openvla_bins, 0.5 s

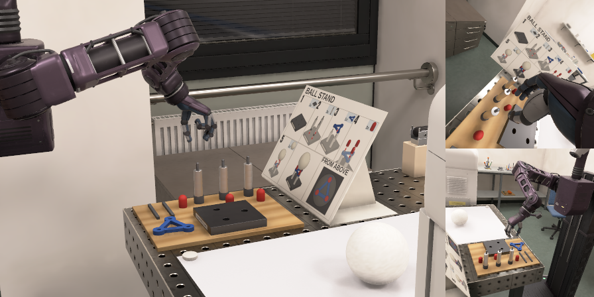R -64 -30 1619, 3 96 26, 94 -11 31, 30, tips 13 18 105, 20 61 105, 5 61 105, -9 34 56, -18 33 50. Base. Camera 596, -3 -96 -27

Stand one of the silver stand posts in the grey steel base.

128 131 130 128 128 128 95 128 128 128 128 128 128 128 128 128 128 128 128 128 128 128 128 128 128
